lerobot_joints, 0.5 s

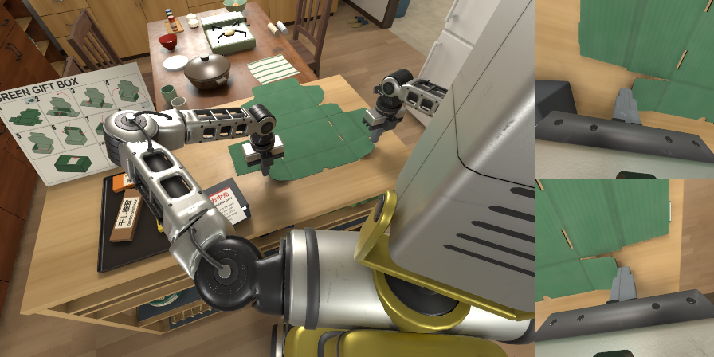R joints 83 18 -89 56 85 -86 15, 576 -138 36, 0 -1 -100, 38 -92 1, 0. L joints 105 48 -121 107 95 -69 78, 426 222 37, 0 1 -100, 38 -92 -1, 0. Torso joints 399. Base. Camera -43 149 662, 58 8 -81, 7 -100 -5
{"right_j1.pos": 83.2, "right_j2.pos": 18.3, "right_j3.pos": -89.0, "right_j4.pos": 56.1, "right_j5.pos": 84.9, "right_j6.pos": -85.6, "right_j7.pos": 15.5, "right_grip.pos": 0, "left_j1.pos": 105.3, "left_j2.pos": 47.8, "left_j3.pos": -120.8, "left_j4.pos": 106.8, "left_j5.pos": 94.6, "left_j6.pos": -69.0, "left_j7.pos": 77.9, "left_grip.pos": 0, "t1.pos": 398.9, "forward.pos": 0.0, "left.pos": 0.0, "turn_left.pos": 0.0}

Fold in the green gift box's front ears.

{"right_j1.pos": 80.6, "right_j2.pos": 21.7, "right_j3.pos": -88.2, "right_j4.pos": 58.6, "right_j5.pos": 89.4, "right_j6.pos": -82.5, "right_j7.pos": 14.6, "right_grip.pos": 0, "left_j1.pos": 101.8, "left_j2.pos": 51.7, "left_j3.pos": -120.2, "left_j4.pos": 108.7, "left_j5.pos": 92.0, "left_j6.pos": -62.2, "left_j7.pos": 75.9, "left_grip.pos": 1, "t1.pos": 399.8, "forward.pos": 0.0, "left.pos": 0.0, "turn_left.pos": 0.0}
